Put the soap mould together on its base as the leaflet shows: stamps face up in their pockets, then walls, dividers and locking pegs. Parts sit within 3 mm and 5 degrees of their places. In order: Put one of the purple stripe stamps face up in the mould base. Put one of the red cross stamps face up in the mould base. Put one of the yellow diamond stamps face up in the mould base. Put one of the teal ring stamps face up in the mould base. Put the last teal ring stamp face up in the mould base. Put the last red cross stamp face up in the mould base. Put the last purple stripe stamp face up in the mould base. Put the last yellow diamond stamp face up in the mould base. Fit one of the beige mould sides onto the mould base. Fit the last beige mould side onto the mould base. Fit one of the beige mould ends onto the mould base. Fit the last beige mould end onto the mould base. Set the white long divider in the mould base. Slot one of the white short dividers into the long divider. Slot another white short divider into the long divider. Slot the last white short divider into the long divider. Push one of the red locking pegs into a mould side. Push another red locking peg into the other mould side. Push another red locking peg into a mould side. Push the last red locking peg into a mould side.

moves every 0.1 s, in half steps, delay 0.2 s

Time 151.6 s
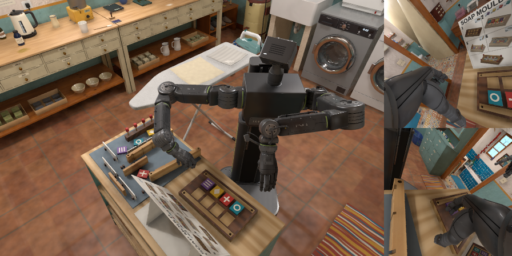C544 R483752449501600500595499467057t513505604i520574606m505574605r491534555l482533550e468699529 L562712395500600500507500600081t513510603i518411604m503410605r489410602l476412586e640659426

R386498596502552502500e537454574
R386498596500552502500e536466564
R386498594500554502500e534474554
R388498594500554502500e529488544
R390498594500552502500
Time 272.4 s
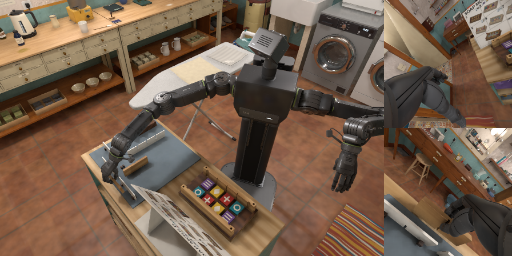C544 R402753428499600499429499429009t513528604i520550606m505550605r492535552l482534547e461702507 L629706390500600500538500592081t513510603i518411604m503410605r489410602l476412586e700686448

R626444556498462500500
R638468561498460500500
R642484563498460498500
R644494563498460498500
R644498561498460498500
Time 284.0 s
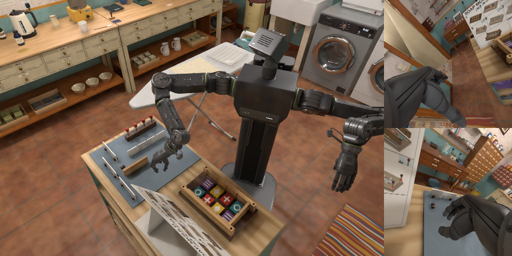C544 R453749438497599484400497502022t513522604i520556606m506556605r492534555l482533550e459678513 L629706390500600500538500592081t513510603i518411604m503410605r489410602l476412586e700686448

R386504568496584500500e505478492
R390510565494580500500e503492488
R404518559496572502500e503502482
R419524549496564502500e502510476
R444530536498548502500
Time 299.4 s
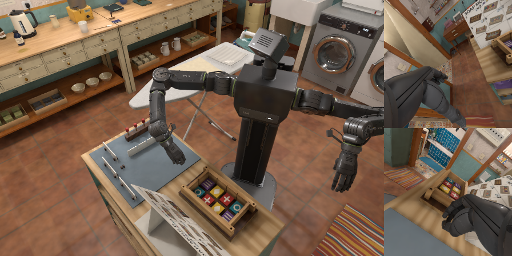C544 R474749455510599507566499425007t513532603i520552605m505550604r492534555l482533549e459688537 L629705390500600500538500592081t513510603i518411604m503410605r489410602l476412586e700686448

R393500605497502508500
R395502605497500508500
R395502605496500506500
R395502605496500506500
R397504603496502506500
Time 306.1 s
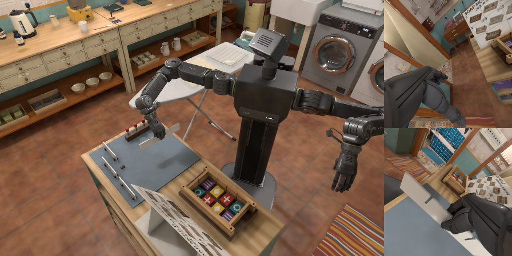C544 R459745484499600500564501423000t512533605i520546605m505545605r491535548l482535544e471691566 L629705390500600500538500592081t513510603i518411604m503410605r489410602l476412586e700686447

R608500401498506498500
R594500408498520498500
R580500414498534498500
R571498423498544498500
R565498425496548500500
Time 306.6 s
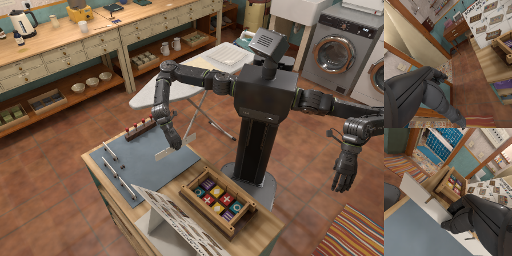C544 R478746465499600501557502418000t512533605i520546605m505545605r491535548l482535544e465690555 L629706390500600500538500592081t513510603i518411604m503410605r489410602l476412586e700686447

R563498426496550500500
R563498424496550500500
R563498424496550500500e476500407
R563500424498552500500e479496393
R563498424498552500500
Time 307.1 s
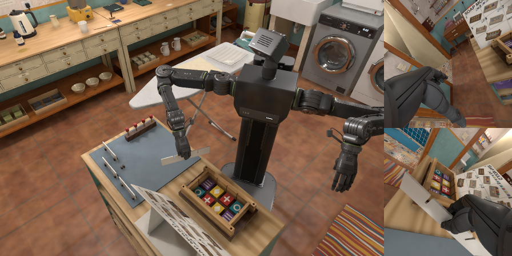C544 R490745450499600501527502404000t512533605i520546605m505545605r491535548l482535544e460690541 L629705390500600500538500592081t513510603i518411604m503410605r489410602l476412586e700686448

R563498424496552500500
R561498424496552500500
R561498424496552500500
R561500426498552500500e520496356
R563500426498552502500e532492352
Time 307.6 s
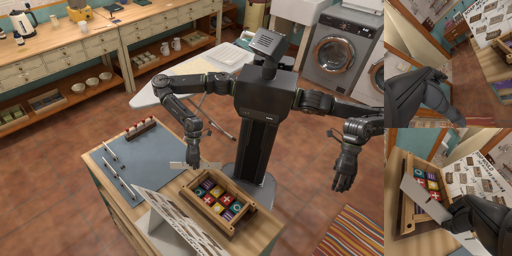C544 R502745434499600501492501400000t512533605i520546605m505545605r491535548l482535544e458690517 L629706390500600500538500592081t513510603i518411604m503410605r489410602l476412586e700686448

R563500426498550502500e546478353
R561502428498550502500e560470354
R561502426498550502500e571456359
R559506428500550502500e585452364
R555508430500550502500e590450378
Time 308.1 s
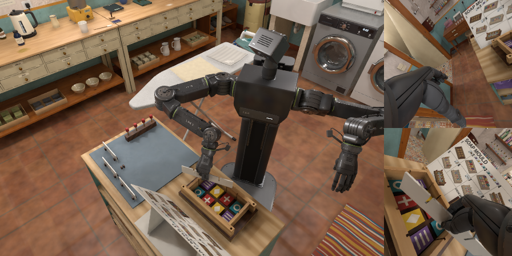C544 R514746419499600501458501409000t512533605i520546605m505545605r491535548l482535544e467686488 L629706390500600500538500592081t513510603i518411604m503410605r489410602l476412586e700686448

R550514439500546502500e593456394
R539520453498538502500e577470421
R526524470498526502500e560482444
R511518485498516500500
hold
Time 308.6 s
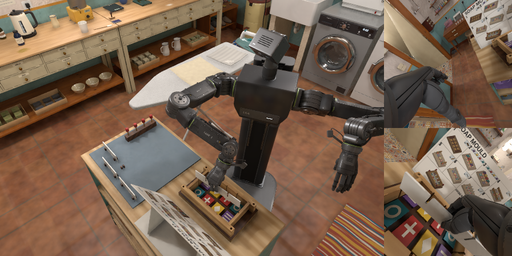C544 R523749407498600502434500425000t512533605i520546605m505545605r491535548l482535544e483678468 L630706390500600500538500592081t513510603i518411604m503410605r489410602l476412586e700686448

hold
hold
hold
hold
hold
hold
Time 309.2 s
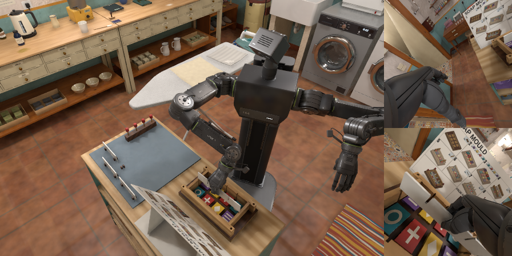C544 R523751406498600502431500427000t512533605i520546605m505545605r491535548l482535544e484678466 L629706390500600500538500592081t513510603i518411604m503410605r489410602l476412586e700686448

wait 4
R498498502
hold
hold
R496504502t499507497i500497499
R496506504498500502500e508490495
R496508504e512486493
R498506504e512484493
R498510502e512488493
R500514502e512488493
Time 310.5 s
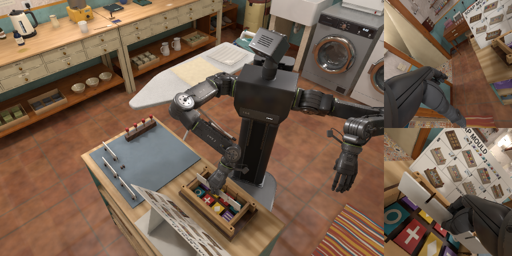C544 R523752406498600501431499427000t512533604i520546605m505546606r491535548l482535544e485677465 L629706390500600500538500592081t513510603i518411604m503410605r489410602l476412586e700686448

R498514502e512488493
Re512488493
hold
hold
Rt501507498
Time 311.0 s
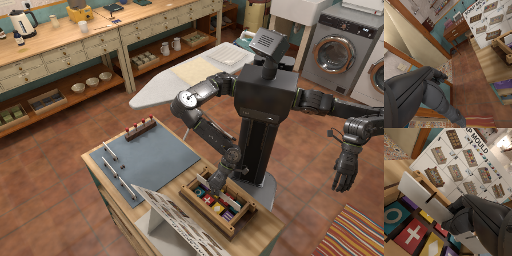C544 R523753406497600501431499427000t511533604i520546605m505545605r491535548l482535543e488674464 L630705390500600500538500592081t513510603i518411604m503410605r489410602l476412586e700686448

hold
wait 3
R498502504e506494498
R498496504e506486500
R500492504498502500500e512478497
R500490502496504502500e516476495
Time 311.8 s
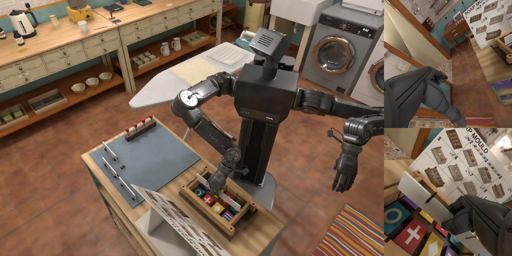C544 R523753406497600501431499427000t512533604i520545605m505545605r491535548l482535543e488672464 L629706390500600500538500592081t513510603i518411604m503410605r489410602l476412586e700686448

R500492504494506504500e521478491
R502492504494506506500e521480491
Re519488491
R500498502
Rt502507498
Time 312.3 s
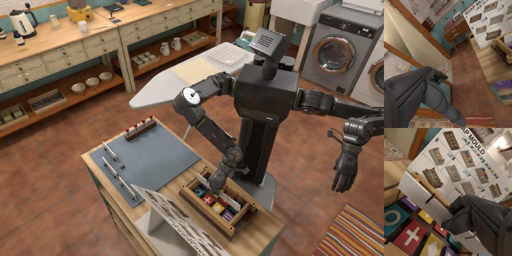C544 R523752406495600499429496429000t512533604i520546605m505546605r491535548l482535543e492668463 L629706390500600500538500592081t513510603i518411604m503410605r489410602l476412586e700686448

hold
hold
hold
hold
R500498502502500500500
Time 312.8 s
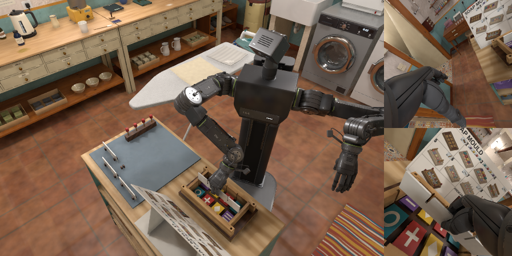C544 R523752406494600498429495430000t513533604i521546605m505545605r491535548l482535543e492668463 L629706390500600500538500592081t513510603i518411604m503410605r489410602l476412586e700686448

R498498504504498502500
R498500504
R498502504
R500508502
R500514502
R500514502
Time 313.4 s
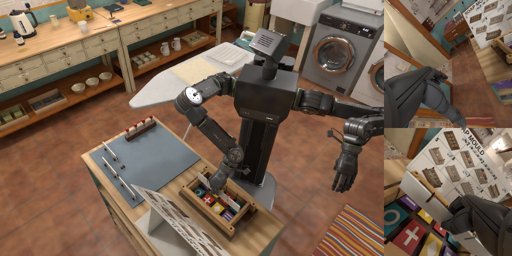C544 R523752406493600500430496429000t513533604i521546605m505545605r491535548l482535543e492668462 L629706390500600500538500592081t513510603i518411604m503410605r489410602l476412586e700686448

hold
hold
R498508502
hold
hold
hold
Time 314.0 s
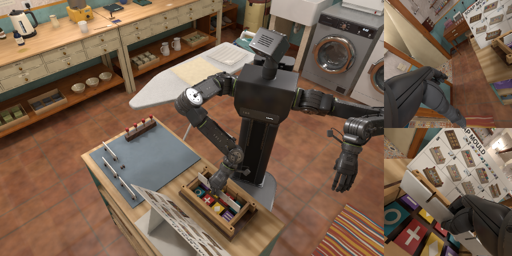C544 R523753406493600500430495429000t513533604i520546605m505545605r491535548l482535543e493669462 L630706390500600500538500592081t513510603i518411604m503410605r489410602l476412586e700686448

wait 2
R498502502
R498496502
R498492502
R498490502502498498500
hold
R498492504502498498500
R498496504502498498500
hold
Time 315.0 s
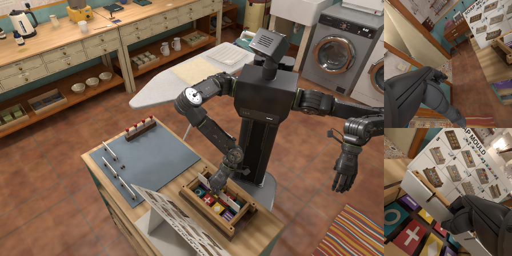C544 R523752406494600501430497428000t513533604i521546605m505545605r491535548l482535543e492668463 L629706390500600500538500592081t513510603i518411604m503410605r489410602l476412586e700686448

hold
R500498502
hold
hold
hold
R500500502500498502500
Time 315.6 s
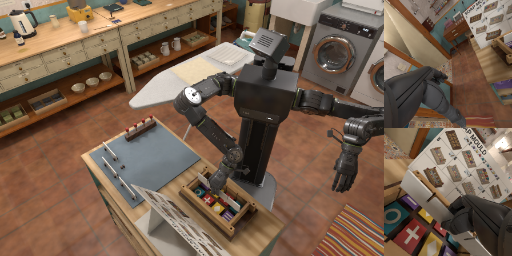C544 R523752406495600502431498428000t513533604i521546605m505545605r491535548l482535543e492668463 L629706390500600500538500592081t513510603i518411604m503410605r489410602l476412586e700686448

hold
R500502502500498504500
R500504502
R498508502
R498514502
R498514502
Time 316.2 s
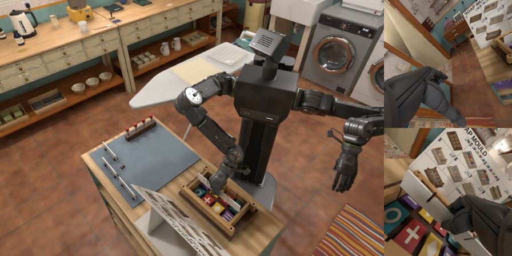C544 R523753406493600502431497427000t513533604i521546605m505545605r491535548l482535543e492669462 L629706390500600500538500592081t513510603i518411604m503410605r489410602l476412586e700686448

hold
hold
hold
hold
hold
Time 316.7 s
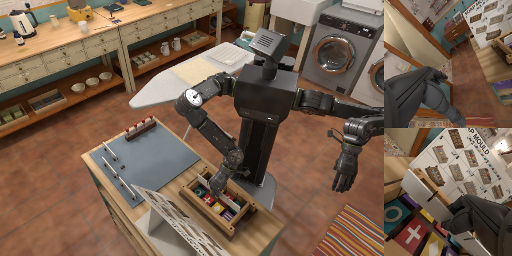C544 R523755406493600502431497427000t513533604i521546605m505545605r491535548l482535543e492670462 L629706390500600500538500592081t513510603i518411604m503410605r489410602l476412586e700686448

hold
Rt500506498i499496498
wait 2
R500516504e506508494
R500534504e507520489
R498550504e511528485
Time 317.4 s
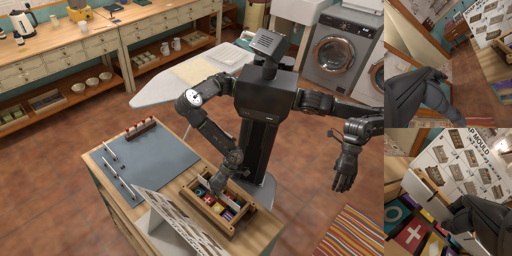C544 R523755406493600502431497427000t512533604i520546605m505545605r491535548l482535543e493670462 L629706390500600500538500592081t513510603i518411604m503410605r489410602l476412586e700686448

R498552502
R498546502
R498536502
R500522504
hold
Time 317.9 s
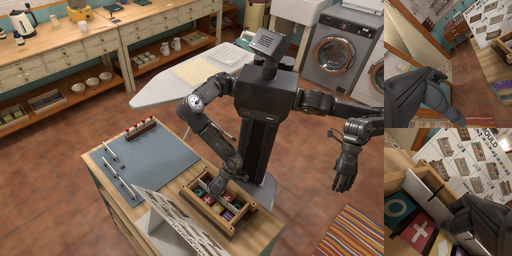C544 R523765406493600502431497427000t512533604i520546605m505545605r491535548l482535543e494676459 L629706390500600500538500592081t513510603i518411604m503410605r489410602l476412586e700686448

hold
hold
R498502502
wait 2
Rt500503499i499498500m500498499
R500500502t500501500i500501500m500500501
Rt500499500m500501500
R500494502t500498500i500502500m500502500
R498462502t500498500i500502500m500502499
R494428504t500497500i500503500m500503500
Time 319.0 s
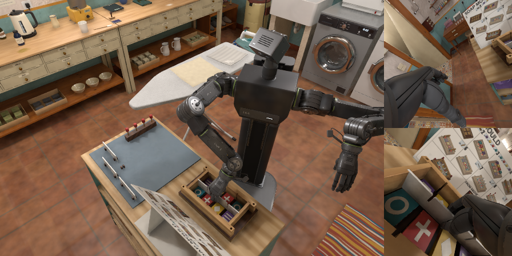C544 R523766406493600502432497427003t512531604i520547605m505546606r491535548l482535543e494677459 L629706390500600500538500592081t513510603i518411604m503410605r489410602l476412586e700686448

R469412514i500503500m500504500r500500502l500500501e466440538
R437418524500500498500r500498503l500500503e450440555
R404440534500502498500t500497500i500503500m500504500r501497503l500499503e431452573
R380464540r501498503e419470584
R369482545500504498500r500500502l501498503
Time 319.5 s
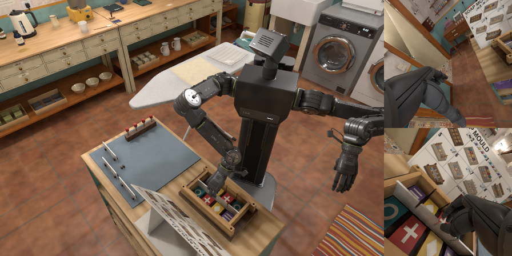C544 R518753408493600502432497427010t512528604i520551605m505551605r491534551l482535545e487667467 L630706390500600500538500592081t513510603i518411604m503410605r489410602l476412586e700686448

R365492547r500501503l501499503e407518602
R365496547500502498500r500501503e403544615
R363500549500502498500r500500502e410558622
R361500549500502498500r500500501l500500501e420568628
R361500549500504498500e436564625
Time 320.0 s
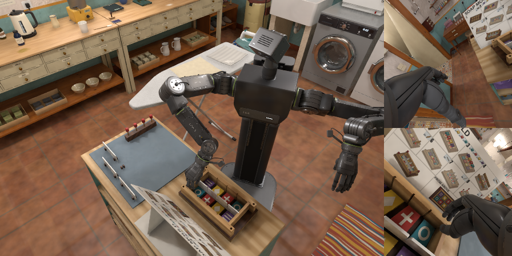C544 R490750417495600501430498428014t512526604i520553605m505553605r492534555l482533549e469670488 L629706390500600500538500592081t513510603i518411604m503410605r489410602l476412586e700686448

R361500549e452564615
R361500549500504500500
R361500549
R361498547498504500500
R363498547
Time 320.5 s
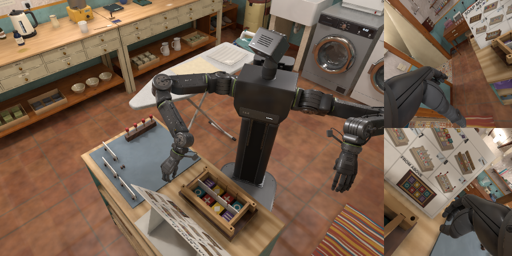C544 R465750426497600502429499430014t512526604i520553605m505553605r492533555l482533550e459681512 L629705390500600500538500592081t513510603i518411604m503410605r489410602l476412586e700686448

R363498547498504498500
R363498547
R363498547
R363498547498502500500
R363498547498504500500
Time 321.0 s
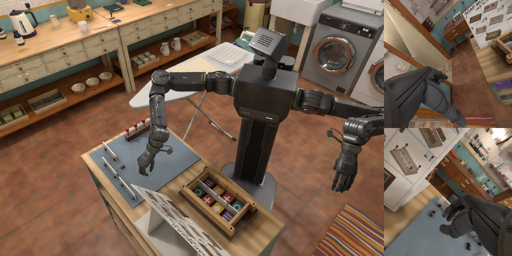C544 R438750435498600501428499431015t512526604i520553605m505553605r492533555l482533550e458685525 L629705390500600500538500592081t513510603i518411604m503410605r489410602l476412586e700686448

R365500547
R365502547498504500500
R371504545
R381508542500502500500
R396514535500502500500
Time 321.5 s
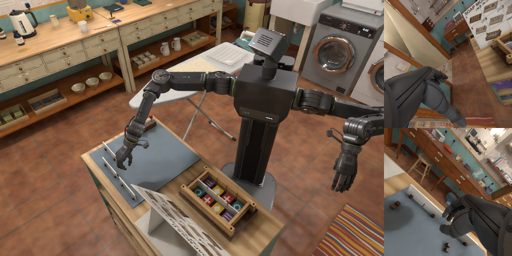C544 R410750444499600500426500432015t512526604i520553605m505553605r492533555l482533550e458687526 L629705390500600500538500592081t513510603i518411604m503410605r489410602l476412586e700686448

R416520528
R443526520498502500500
R467528512
R486522505
hold
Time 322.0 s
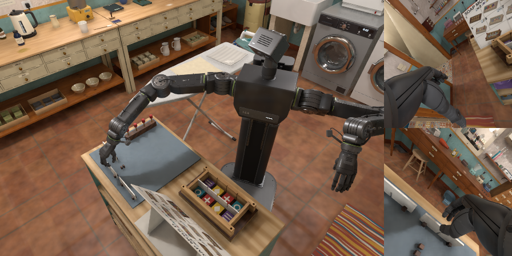C544 R392754451501600500426500433015t512526604i520553605m505553605r492533555l482533550e458690519 L629705390500600500538500592081t513510603i518411604m503410605r489410602l476412586e700686448

hold
hold
hold
hold
hold
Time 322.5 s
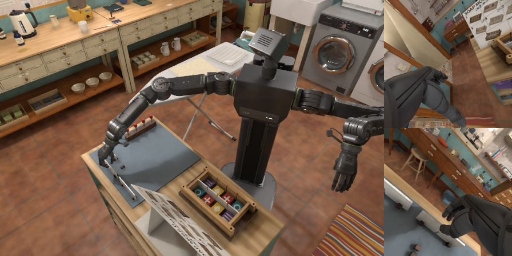C544 R391756451500600500426500433015t512526604i520553605m505553605r492533555l482533550e458691518 L629705390500600500538500592081t513510603i518411604m503410605r489410602l476412586e700686448

R502498502
hold
R504498502
R506498502
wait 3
R502516502
R502534502
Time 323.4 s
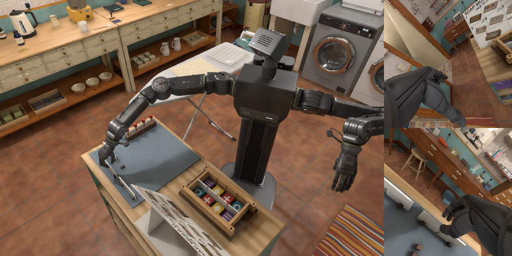C544 R391756451500600500426500433015t512526604i520553605m505553605r492533555l482533550e458691519 L629705390500600500538500592081t513510603i518411604m503410605r489410602l476412586e700686448

R502544502
R502544500
R502536500e503512480
R502528502
hold
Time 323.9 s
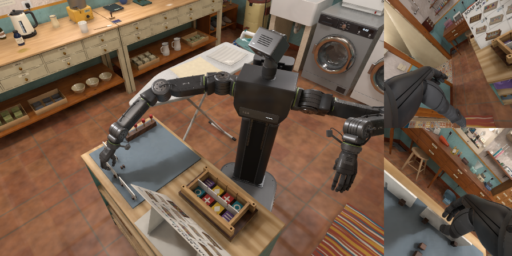C544 R391763451500600500426500433015t512526604i520553605m505553605r492533555l482533550e458694516 L629705390500600500538500592081t513510603i518411604m503410605r489410602l476412586e700686448

R502506502
hold
Rt501502500i500498500m500497500
Rt501505500i500496500m500495500
Ri500496500m500495500
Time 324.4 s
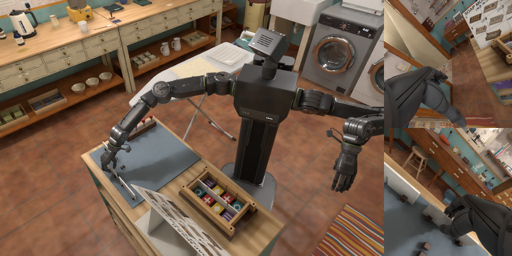C544 R392766451500600500426500433014t512526604i520553605m505553605r492533555l482533550e459695515 L629705390500600500538500592081t513510603i518411604m503410605r489410602l476412586e700686448

Rt500504500i499495500m500494500
Rt500504500i499495500m500495500
Rt500504500i500495500m500494500
Rt500499500i500495500m500499499
Rt500504498i500499499m500497498
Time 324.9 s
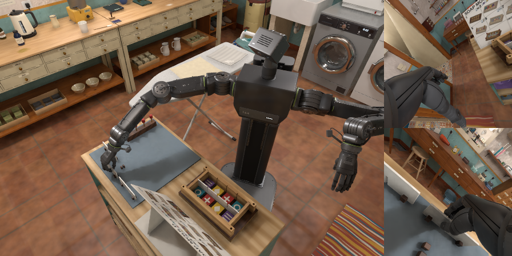C544 R392766451500600500426500433002t513531605i520546605m505546606r492533555l482533550e459695515 L629705390500600500538500592081t513510603i518411604m503410605r489410602l476412586e700686448

Rt501509496i499498498m499496497r500500498l500500498
hold
Rt501508498i499497499r500500497l501500498
Rl501500498
Rr500500498
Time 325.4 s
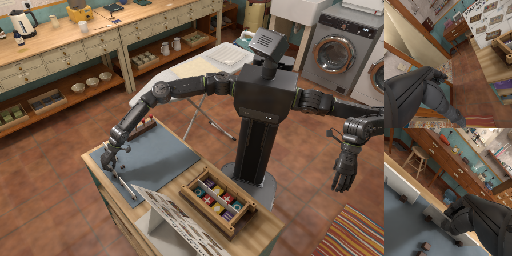C544 R391766451500600500426500433000t513532604i520546605m505545605r492533554l482533548e459695515 L629705390500600500538500592081t513510603i518411604m503410605r489410602l476412586e700686448

Rr500500498l500500498
hold
Rr500500498l500500498
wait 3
Rt500507498r499501499l500501499
hold
hold
R502494502
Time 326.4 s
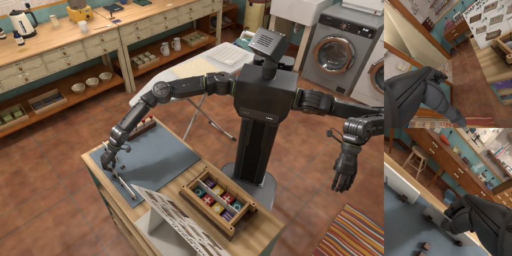C544 R392766451500600500426500433000t512532604i520545605m505545605r491534549l482534544e459695515 L629705390500600500538500592081t513510603i518411604m503410605r489410602l476412586e700686448

R502488502m500496499r500501499l500501500
R502480502
R502474502
R502474502
R502476500
R502482500
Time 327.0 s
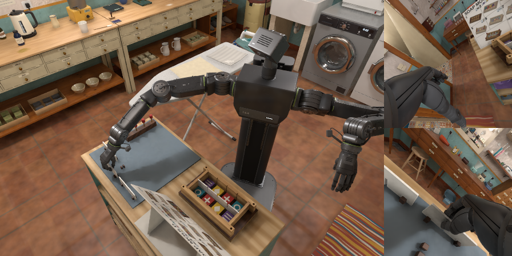C544 R391764451500600500425500433000t512532604i520545605m505545606r491535548l482535544e458693516 L629705390500600500538500592081t513510603i518411604m503410605r489410602l476412586e700686448

hold
R502494502
hold
hold
hold
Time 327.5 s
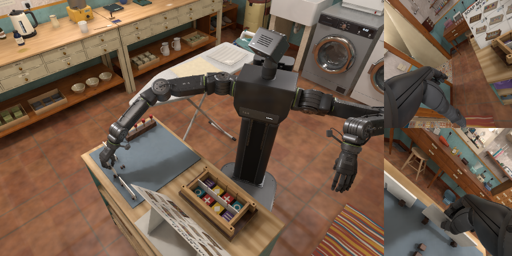C544 R392761451500600500426500433000t512532604i520545605m505545606r491535548l482535544e458692517 L629705390500600500538500592081t513510603i518411604m503410605r489410602l476412586e700686448

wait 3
R506466502500492502500
R514434499500484502500
R540410493500472502500
R569406487500462500500
R601422479502456500500
R621442474502452500500
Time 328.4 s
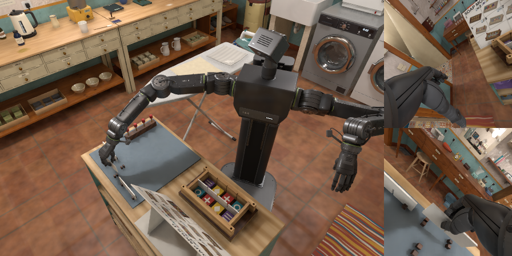C544 R396750450499600500434499425000t512532604i520545605m505545606r491535548l482535544e458688523 L629705390500600500538500592081t513510603i518411604m503410605r489410602l476412586e700686448

R634464471500450500500
R640480471500450500500
R644490470500450500500
R644496470500450500500e501494516 Le500500500
R644498468500450500500
